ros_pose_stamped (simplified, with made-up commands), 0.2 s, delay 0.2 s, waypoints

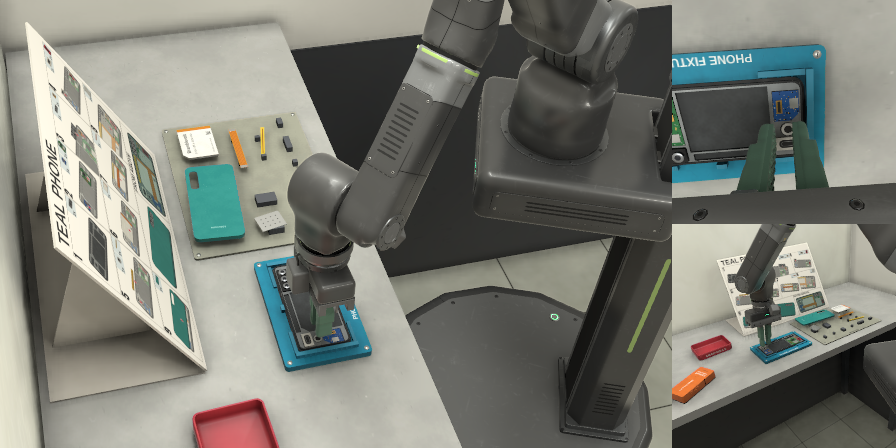R 360 392 40, -2 5 -100, -44 90 5, 13. Camera 285 1229 1060, 6 -71 -71, -99 -14 6
pose: {position: {x: 0.3601, y: 0.3920, z: 0.0403}, orientation: {x: 0.224, y: -0.974, z: -0.025, w: 0.006}}
gripper: {position: 0.0125}

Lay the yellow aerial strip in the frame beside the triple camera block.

pose: {position: {x: 0.3863, y: 0.3273, z: 0.0504}, orientation: {x: 0.347, y: -0.938, z: -0.019, w: 0.006}}
